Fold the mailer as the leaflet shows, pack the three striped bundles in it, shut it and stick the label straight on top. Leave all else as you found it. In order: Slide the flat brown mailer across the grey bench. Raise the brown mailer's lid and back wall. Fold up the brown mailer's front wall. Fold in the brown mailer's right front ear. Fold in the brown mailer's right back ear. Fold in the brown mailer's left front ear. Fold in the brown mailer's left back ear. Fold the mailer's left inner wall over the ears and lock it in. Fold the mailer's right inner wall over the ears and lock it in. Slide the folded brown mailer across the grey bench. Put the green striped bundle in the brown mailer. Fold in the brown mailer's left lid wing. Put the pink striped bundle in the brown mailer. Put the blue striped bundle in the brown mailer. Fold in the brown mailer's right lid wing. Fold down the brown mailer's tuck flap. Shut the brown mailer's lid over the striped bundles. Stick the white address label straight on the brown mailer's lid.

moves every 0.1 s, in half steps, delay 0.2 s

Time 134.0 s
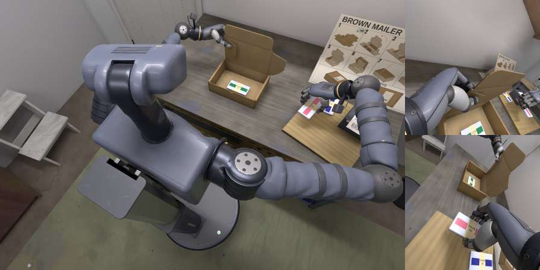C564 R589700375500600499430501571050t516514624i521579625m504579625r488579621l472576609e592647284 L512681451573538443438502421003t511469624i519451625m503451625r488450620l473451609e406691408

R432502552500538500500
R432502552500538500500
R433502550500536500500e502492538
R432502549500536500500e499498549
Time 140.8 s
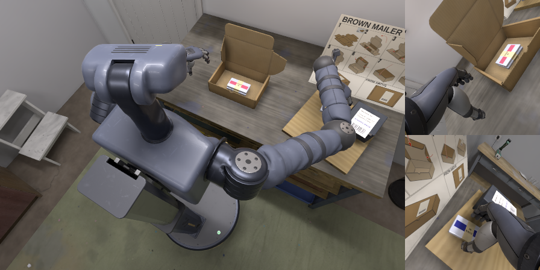C564 R621717391505600507585500447069t515504624i521588625m504589625r488590622l473592608e583659322 L473701437506599515419513443085t515503624i521403626m504403625r487403621l473406607e374680405

R500508500t500504500i500495500m500495500r500495500l499499499
R500506500t500504500i500495500m500495500r500495500l499502498
Rt500504500i500495500m500495500r500495500
R498506499t500504500i500495500m500495500r500495500
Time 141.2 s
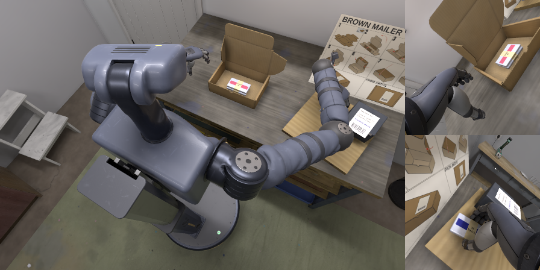C564 R621721391505600507585500447055t515511624i521581625m504581625r488583622l473583611e582661323 L473701437506599515419513443085t515503624i521403626m504403625r487403621l473406607e374680405

Ri500499500m500499500r500494500l500495500
R500506500t501511499i500496499m500499499l500491500
Rt501520498i500492499m500497499r500498499
R500506500t501522497i500490499m500496499r500497499
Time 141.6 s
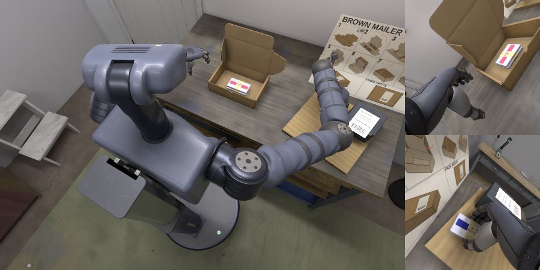C564 R621721391505600507585500447052t515511624i521578625m504579625r488578622l473582609e582661322 L473700437506599515419513443085t515503624i521403626m504403625r487403621l473406607e374680405

Rt501522497i500489499m500494500l500498500
Rm500494499r500497500
R500498500499500502500
R502462501495500504500
R499420502492498504500e510458507
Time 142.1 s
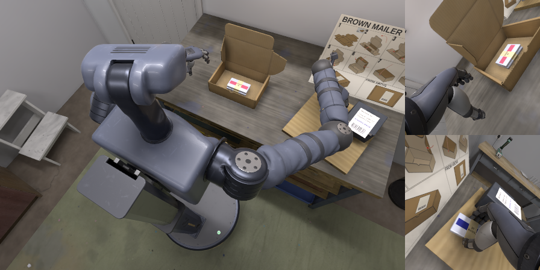C564 R620721391505600507585500447050t515513625i521578625m504578625r487578622l472575609e582661323 L473700437506599515419514443085t515503624i521403626m504403625r487403621l473406607e374680405

R480404503491492506500e512452501
R459414502492484504500e512460497
R436446506495474504500
R421478507496466502500
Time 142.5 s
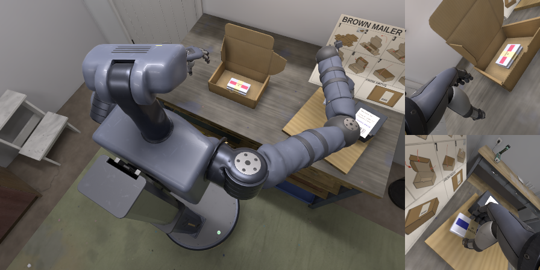C564 R619708391501600502586500449050t515513625i521578625m504578625r487578622l472575609e583654323 L473701437506599515419513443085t515503624i521403626m504403625r487403621l473406607e374680405

R414496506499464502500
R412500505500464500500
R409502505500464500500
R411502507499464502500e502500494
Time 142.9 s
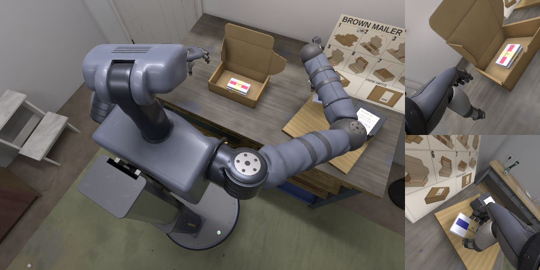C564 R600700393500600500596500474050t515513625i521578625m504578625r487578622l472575609e585652319 L473701437506599515419513443085t515503624i521403626m504403625r487403621l473406607e374680405

R412502508499462502500e499496504
R414502509500462503500t499521496m501494499e497500508
R415502515500464503500e493502517
R416502520500464500500
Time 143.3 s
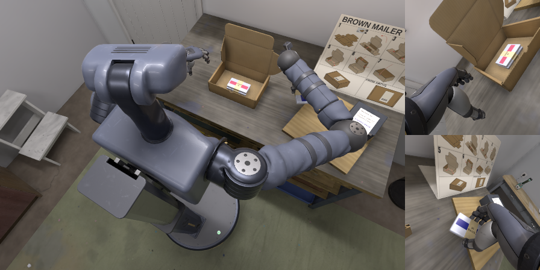C564 R581700394500600500600500502050t515513625i521578625m504578625r487578622l472575609e586653319 L473701437506599515419513443085t515503624i521403626m504403625r487403621l473406607e374680405

R418502527500464500500 L500502500
R419502533499464502500
R423502538500462500500
R424502543502462501500e479500539
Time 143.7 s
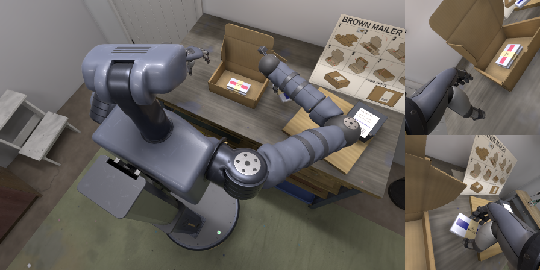C564 R562700399500600500596500529050t515513624i521578625m504578625r487578622l472575609e584654323 L473700437506599515419513443085t515503624i521403626m504403625r487403621l473406607e374680405

R426502547502464501500e475496544
R427502548500464500500e474492546
R426502547500464500500
R425500549502464501500
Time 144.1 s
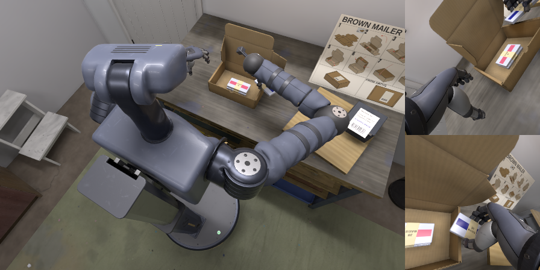C564 R546700408500600500584500555050t515513624i521578625m504578625r487578622l472575609e579654332 L473700437506599515419513443085t515503624i521403626m504403625r487403621l473406607e374680405

R427502548502464501500
R429504547502464501500
R433520545502466504500e470508530
R440542538502470507500e476518519
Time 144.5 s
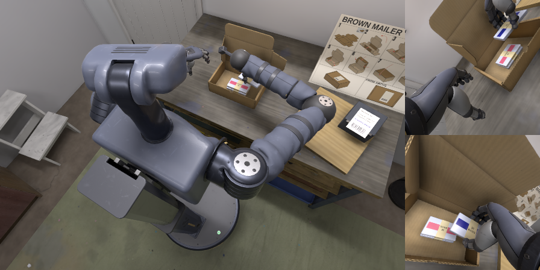C564 R529700419500600500566500575050t515513624i521578626m504578625r487578622l472575609e572654342 L473700437506599515419513443085t515503624i521403626m504403625r487403621l473406607e374680405

R465568521506482509500e488538499
R491584506509494511500e501546481
R502570497
R504544498
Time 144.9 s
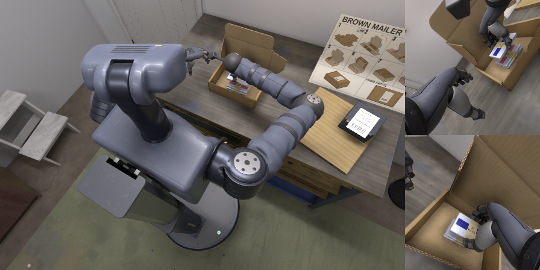C564 R519708426496600501551501586050t515513624i521578626m504578625r487579622l472575609e566658346 L473701437506599515419513443085t515503624i521403626m504403625r487403621l473406607e374680405

R500522500502500501500
hold
hold
hold
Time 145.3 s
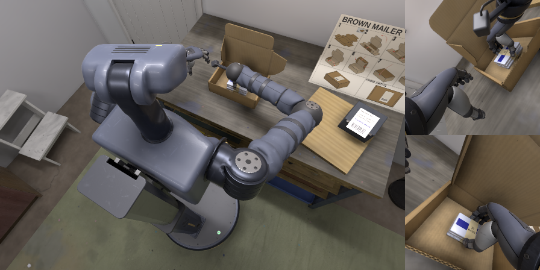C564 R519718426492600504551500586050t515513624i521578625m504578625r487578622l472575609e566664344 L473700437506599515419513443085t515503624i521403626m504403625r487403621l473406607e374680405

Rt501521497i499488498m500494499r501496499
hold
hold
R500502497
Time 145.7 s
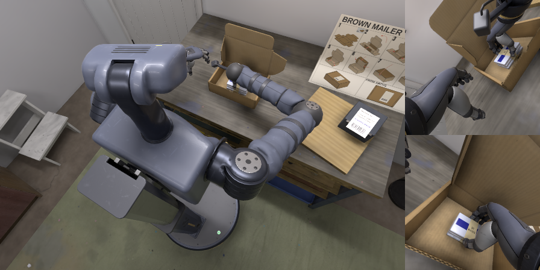C564 R519718426492600504551500586050t515513624i521578625m504578625r488578622l472575609e566664344 L473700437506599515419513443085t515503624i521403626m504403625r487403621l473406607e374680405

hold
hold
hold
Re495516496
Re488544489
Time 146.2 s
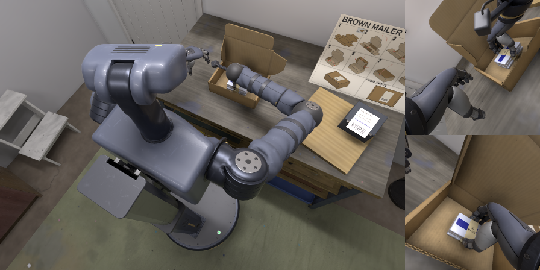C564 R519718425492600504551500586050t515513624i521578625m504578625r488578622l472575609e567664344 L473700437506599515419513443085t515503624i521403626m504403625r487403621l473406607e374680405

R500502500e480564483
Re473572480
R500502500e467570481
Re461566482
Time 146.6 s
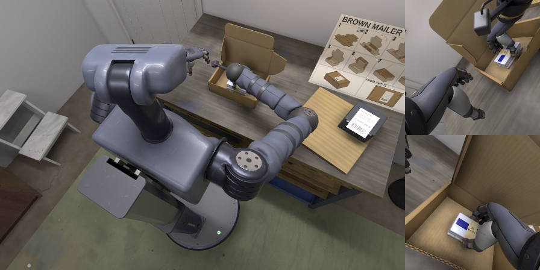C564 R519718426492600504551500586050t515513624i521578625m504578625r488578622l472575609e564672341 L473701437506599515419513443085t515503624i521403626m504403625r487403621l473406607e374680405

Re456564483
Re450562483
Re446558485
Re441552486
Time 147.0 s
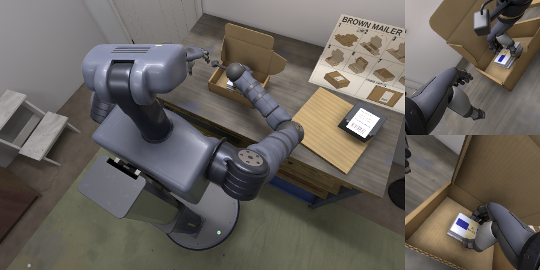C564 R519718426492600504551500586050t515513624i521578625m504578625r488578622l472575609e556687337 L473700437506599515419513443085t515503624i521403626m504403625r487403621l473406607e374680405

Re451538489
hold
hold
hold
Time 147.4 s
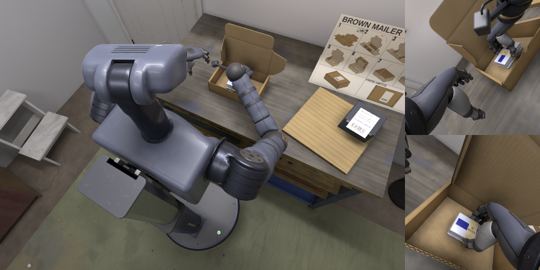C564 R519718426492600504551500586050t515513624i521578625m504578625r488578622l472575609e545698334 L473700437506599515419513443085t515503624i521403626m504403625r487403621l473406607e374680405

Rt500514498i500493499m500496499r500498500
R500500500t500503500i500498500m500499500r500499500
Rt500499500i500501500m500501500r500501500l500501500
R500500500t500498500i500502500m500503500r500503500l500503500
R500498500t500497500i500504500m500504500r500504500l500504500
R502492497t500496500i500506500m500505500r500506500l500507500
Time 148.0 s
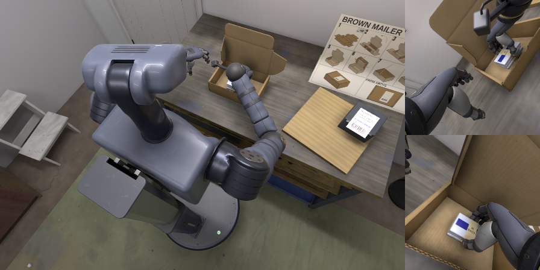C564 R519718426492600504551500586053t515511624i521579625m504579625r488579622l472575609e544698334 L473700437506599515419513443085t515503624i521403626m504403625r487403621l473406607e374680405

R511460481506506505500t500493500i500509500m500508500r500509500l501512500
R523430465513512509500t500495500e531496481
R538428451519518511500e539500464
R551444443522522514500l500502499e537512443 L505502494501498498500
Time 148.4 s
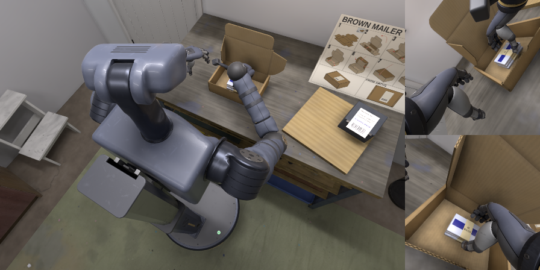C564 R520712423490599508553498585067t515505625i521587626m504587625r488588622l473588609e545698333 L473701437506599515419513443085t515503624i521403626m504403625r487403621l473406607e374680405

R563468444525524516500 L528506471504486495500
R572486446525522516500 L552510446505474494500
R576494447525522516500l499503499 L570510438509468494500
R576496447525524516500t500501500 L578508441510468497500
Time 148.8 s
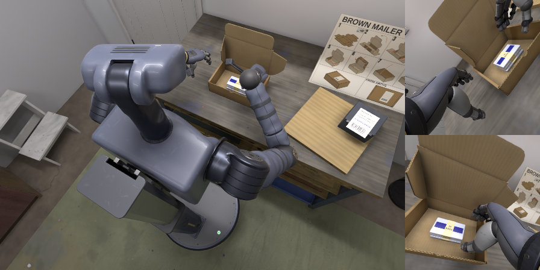C564 R532701412483595528567491574070t515504624i521589625m504589625r488590622l474588609e553701321 L477701433507598517424516438085t515503624i520403626m504403625r487403621l473406607e377682405

R575498448524524515500 L585508445508468499500e636548493
R574496453524522515500 L586510457509470501500e640532491
R574494463525522516500 L582510496504476508500e624508497
R577492477525524516500 L572514533498482513500
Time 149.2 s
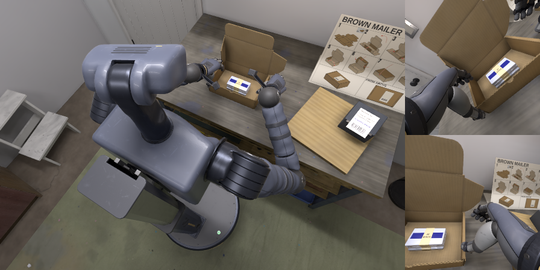C564 R548699402478585548580487559070t515504624i521589625m504589625r488590622l473589609e557705300 L494703421504597524441522422085t515503624i520403626m504403625r487403621l473406607e401695404

R578488502525524516500e494502471 L551528552494488518500
R578484525525524513500e494504501 L531546550492494521500
R579478541525524513500 L510562537490496520500
R581476549525524516500 L497572520491498519500
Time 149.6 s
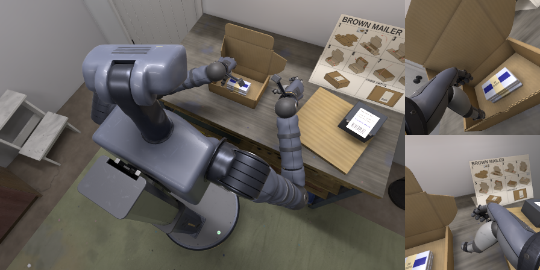C564 R566695400479571567590488541070t515504624i521589625m504589625r488590622l473589609e557706287 L507707428490597522450515415085t515503624i520404626m504403625r487403621l473406607e424695404

R575478557524522515500 L491574509494500515500
R562482568521520513500 L492572504497500510500
R529492586514514508500 L495562504499500504500
R499502593e481494587 L499548502
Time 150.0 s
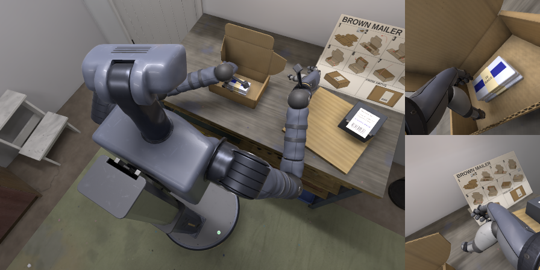C564 R583690412484555582597493524070t515504624i521589625m504589625r488590622l473589609e554707296 L507722431477596516450503414085t515503624i520404626m504403625r487403621l473406607e427695402

R487504562503502500500e490494555 L496534499i501499500
R494504525 L493534500t503498501
R500506507 Lt504498501
R500504507 L492534501t505498501i503499500
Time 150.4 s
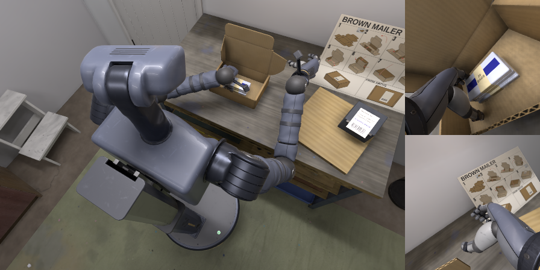C564 R584689426486551585598494519070t515504624i521589625m504589625r488590622l473589609e551706311 L507726432477596517450503414086t512505624i518404625m504403625r487403621l473406607e427697401

R494506505t500504500i500496500m500496500r500496500l499498500 Lt506498501i504499500
R475506487t500511500i500489500m500489500r500489500l499497500 Lt507497501
R454506469t500505500i500498500m500499500r500494500l500497500 Lt507497501i505498500
R444504464i500499500m500498500l500503499 Lt508497501
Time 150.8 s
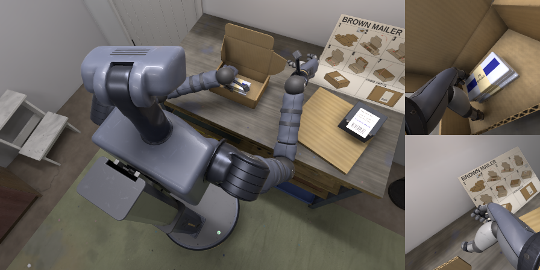C564 R583689426487550585598494519065t515507624i521587625m504587625r488587622l473586610e551706312 L507726432477596516450503413086t512504624i518404625m504403625r487403621l473406607e427697401

R441502469t500503500i500496500m500496500r500497500l499503498 Lt508497501i506498500
R435502484496494505500t502503500i500495500m500496500l499499498 Lt509497501
R432500498497486508500t503511498i500490499m500494499e493504492 Li506498500
R445498507500478510500t503496500i500498500m500498500e511494491 Lt510496501i506499500
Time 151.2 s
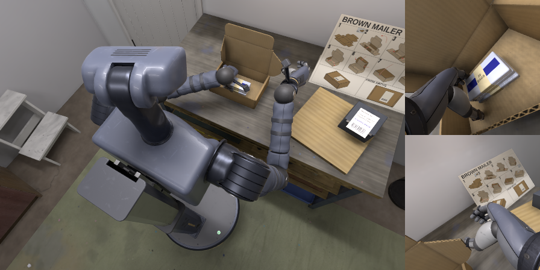C564 R571688417486550585598494519048t513518624i521581626m504581626r488581622l473583611e545711305 L507726432476596517450503413086t512504624i519403625m504403625r487403621l473406607e427697401

R462496507502474511500t502492501
R479498512503472510500t502488501i500503500m500501500 Lt510496501
R488500516504472508500t503490501 L494536501499502502500t510495501
R494502518505472506500 Li503501500
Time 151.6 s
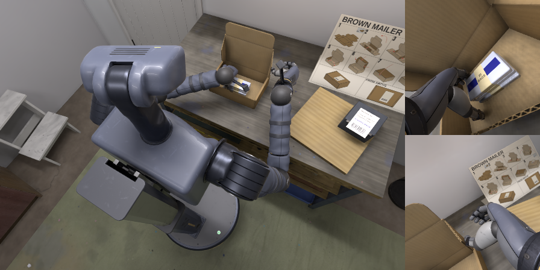C564 R560687417469549582594501535043t514519624i521577625m504578625r488579622l473581609e546711303 L507726432476596517450503413087t513504624i522402625m504403625r487403621l473405607e427697401

R497502518508470506500t503493501 Lt511495500i502502500
R498502516509470504500 Lt511494501
R499500514509472501500 Li502503501
R498500516507472500500 Lt512493501i501504501
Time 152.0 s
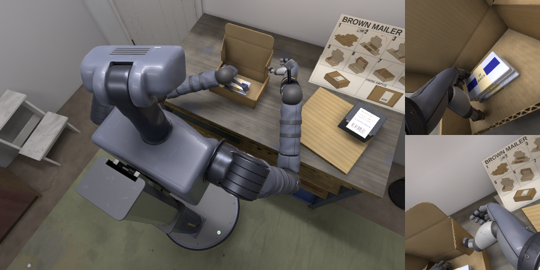C564 R557686419449543575583502555050t515514625i521578625m504578625r488579622l473581609e554707300 L507726432477596517449503414088t513505624i523401624m504403625r487403621l473405607e427697401

R498502516506470502500
R498504516503470502500t502499500 L494534501i501504501
R499504514502470501500 Lt513492502i501505502
R499502514500472503500t502500499 L494534501
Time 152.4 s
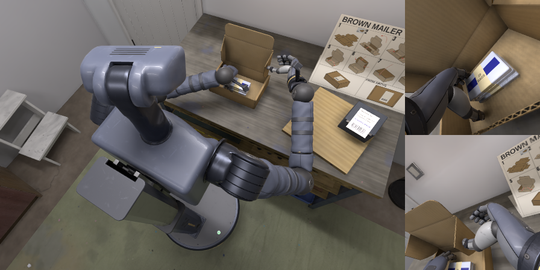C564 R556685421434538564569499572051t515512625i521578625m504579625r488579622l473581609e562701299 L507726432477596517449503414088t513505624i522401625m504403625r487403621l473405607e426697401

R499502514498472503500t502500499 Li501506502
R495502516494470505500t501501500 Lt514491502
R493504517491468506500t501501500 Li500506501
R491506516488468506500t501502500 Lt509493501i500502500
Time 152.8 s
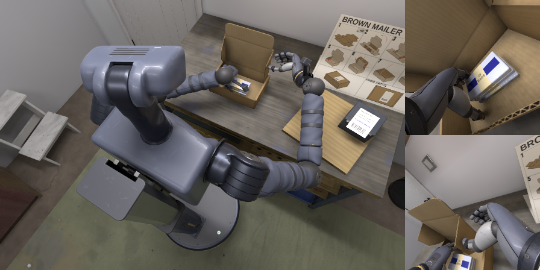C564 R555684422421538548552500586051t516513624i521578625m504579625r488579622l473581609e568695303 L507726432477596517449503414088t513505624i522402626m504403625r487403621l473405607e426697401

R489506515488470506500 Lt504492501i499503500m500502500
R492504511494482505500 Lt503487502i500505501m500503500
Rt501501501 L492534501t503484502i500507502m500504500
Lt504488502i501506501m500502500
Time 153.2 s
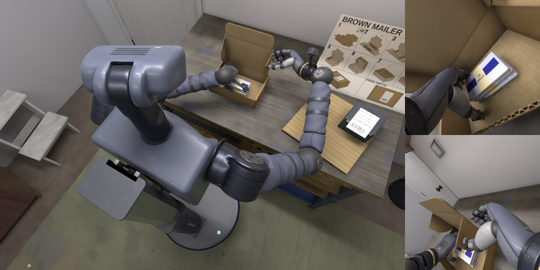C564 R553684423410536526531509595049t515514624i521578625m504579625r488579622l473581609e569690313 L507726432477596517448503414087t512505624i520401625m504404625r487403621l473405607e426697401

R499506504498500499500 Lt504491501i501505501m500499500
Lt504492501i501505501
R500506507 Lt505494501i501504501
R498504506t501505500i500496500m500496500r500496500l500495500 Lt505496501i502503501m500499500
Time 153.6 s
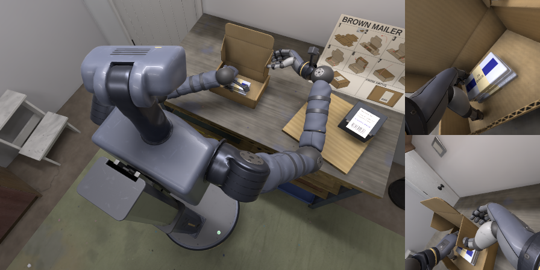C564 R552684423410536524529509595048t515515625i521578625m504579625r488579622l473581609e569689315 L508726431477596516449502414086t510504624i519401625m504406625r487403621l473404607e427697401

R488502506505500496500t500505499i500495500m500495500r500495500l500494500
R480500507512500494500t500506499m500495500r500495500l500494500 Lt505497501m500499500
R479498512509502494500t500505500i500496500m500495500r500495500l500495500
R483498517504504498500i500501500m500501500r500495500l500495500 Lt505497501i501502500
R484498518503506500500t501504500m500501500r500495500l500495500
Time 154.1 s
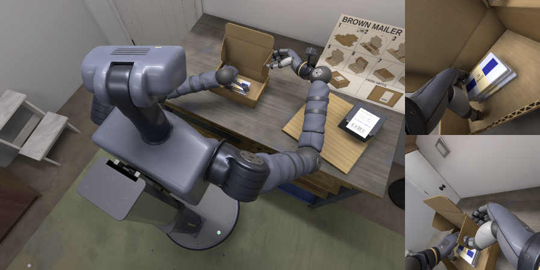C564 R550683423411537526529504595040t514519624i521574625m504574625r488574622l473575609e568691314 L508726431477596517449503414087t510504624i520401625m504404625r487403621l473404607e427697401

R485498517503508500500t502507499i500496500m500498500l500498500 Lt505497501
R488500516503506500500i500495500r500499500l500499500
R490502517502506501500t503506499m500497500r500499500l500499500
R491502516500504500500t503506499i500497500m500497500r500498500l500498500
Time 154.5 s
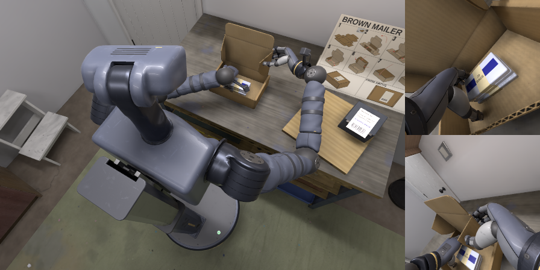C564 R548682426413538531534500594037t512522624i521574625m504573625r488569622l472570609e567692314 L508726431477596517449503414087t510504624i519401625m504404625r487403621l473404607e427697401

R494502515500504500500t503506499i500497499l500498500
R498502513501504498500i500497500m500498500l500498500 Lt505498501
R497502510503504500500t502505500m500498500r500499500l500498500
R500500510t502506500i500497500r500499500
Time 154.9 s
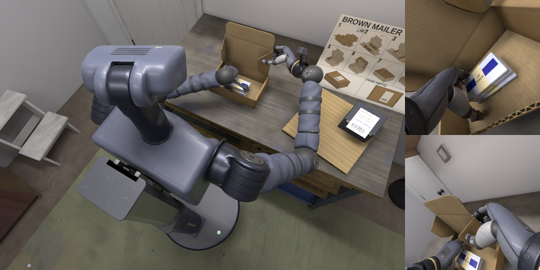C564 R547682428414538534537499593029t513525624i521569625m504569625r488567622l472568609e567692315 L508726431477596517449503414087t510504624i519401625m504404625r487403621l473404607e427697401

Rt502508499i500496500m500498500r500499500l500498500
Rt503510498i500495499m500497499r500498500l500498500
Rt503511498i500494499m500496499l500497500
Rt502511497i500493498m500496499r500498499
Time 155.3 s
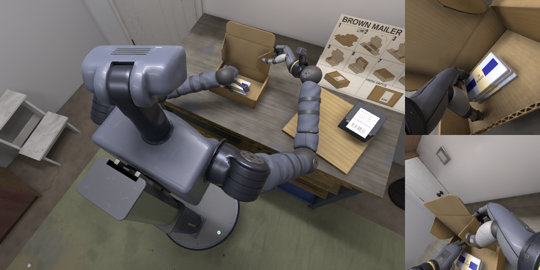C564 R547682429415538536539498592026t513527624i520568625m504567625r488566622l472566609e566693315 L508726431477596517449503414087t510505624i519401625m504404625r487403621l473404607e427697401

R501502506t502512497i500493498m500496499r500498499
Rt502512496i500493498m501496499l500499500
Rt502512497i500493499
Rt502512496i500493498m500496499
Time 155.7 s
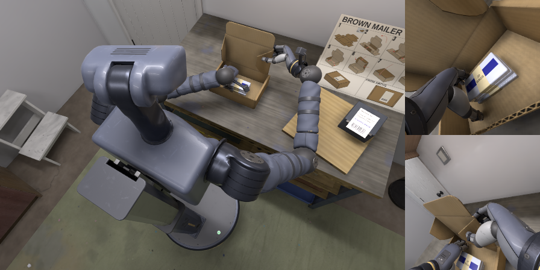C564 R547682429415538536539498592019t513531623i520565624m504564624r488564621l472563609e566693315 L508726431477596517449503414087t510505624i519401625m504404625r487403621l473404607e427697401

Rt501512496i500492498m500496499l500499500
Rt501512496i500492498m500496499l500498500
Rt501512496i500492498m500496499r500499500
Rt501513496i500492498m500496499
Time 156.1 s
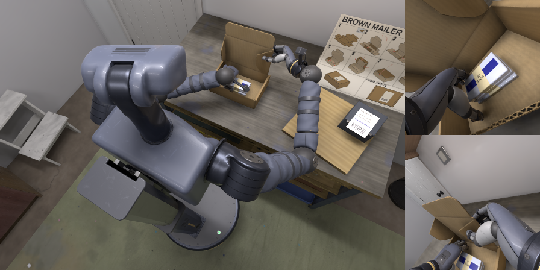C564 R547682429415538536539498592011t514535622i520562624m504562624r488563621l472562609e566693315 L508726431477596517449503414087t510505624i519401625m504404625r487403621l473404607e427697401

Rt501513496i500492498m500496499l500499500
R503502502t501513495i500491497m500495499r500499500l500498500
Rt501514495i500490497m500494499l500497500
Rt501515494i500489496m501494498r500499500 L492504501499500502500m500499500
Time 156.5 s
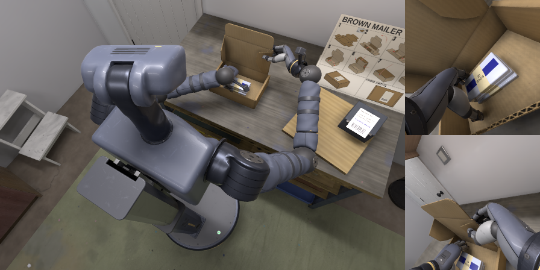C564 R547682429415538536539498592004t514540622i520558624m504559624r488562621l472561609e566693315 L508726431477596517449503414087t510505624i519401625m504404625r487403621l473404607e427697401

Rt501517493i500489496m501494498r500498500l501498500 L494460498501502498500t505499501i502501501m500498500r500499500e498486516
Rt501519492i500488496m501493498 L503418490506504492500t502502500i501501501m500498500r500498500l500497499e502478521
Rt501520491r500498500 L510398473509508487500m500498500e507478518
Rt501522490i499487495m500493497r500498500l500499500 L511402454511512481500t500501500e505486511
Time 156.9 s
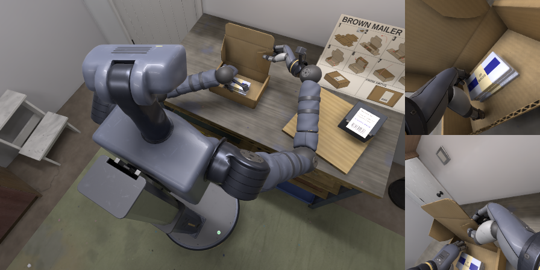C564 R547682430415538536539498592002t514540622i521557624m504557624r488561621l472557609e566693315 L507723431477596516449502414086t515503624i521402625m504403625r487403621l473404607e426696402

R500506497t501524489i499486494m500492496l500498500 L510414443515514476500
R500508500i499485494r500498499 L505432439516516475500
R500508500t501525489m500491496r500498499 L504448436516518472500
R498508499 L504458436517518470500
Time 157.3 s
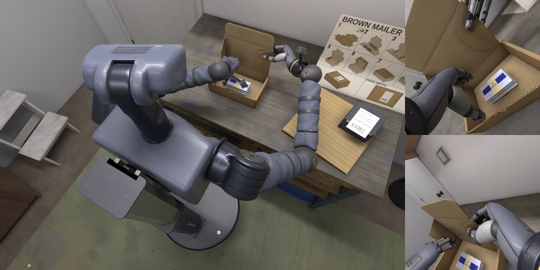C564 R547682429415538536539498592002t514540623i521557624m504557625r488559621l473556609e566692315 L510702423492596527443518420089t515505624i521401626m504401625r487401621l473401605e427693405

R498510499t501527487i499484493 L503466438516518472500
R494512491506500495500t502528485i499482492m501490495r500499500 L502468440517518473500
R487514478519500487500t502530484i499481492m501488495l500499500e496520465 L502470440517518473500e479510495
R480516470527500483500i500480492r500498500 L502468440516518472500e481508496
